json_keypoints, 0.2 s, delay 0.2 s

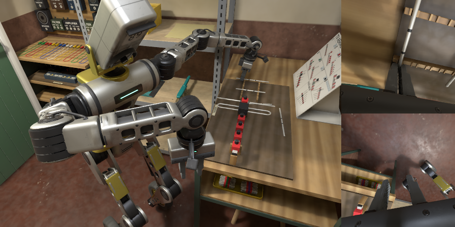R 455 -50 1011, 0 0 -100, -54 -84 0, 35. L 128 725 853, -15 -8 -99, 46 -89 0, 4. Base. Camera 743 -359 1547, -60 52 -61, 68 73 -5
{"right": {"points": [455.0, -50.1, 1130.6, 469.8, -27.0, 1010.6, 440.4, -73.1, 1010.6]}, "left": {"points": [146.0, 733.7, 970.9, 133.4, 713.7, 852.6, 122.3, 735.5, 852.7]}, "base": [0.0, 0.0, 0.000]}

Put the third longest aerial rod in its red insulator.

{"right": {"points": [455.0, -50.0, 1130.6, 469.8, -26.9, 1010.6, 440.4, -73.0, 1010.6]}, "left": {"points": [149.2, 730.1, 1002.4, 135.3, 712.3, 884.1, 126.5, 730.8, 884.1]}}
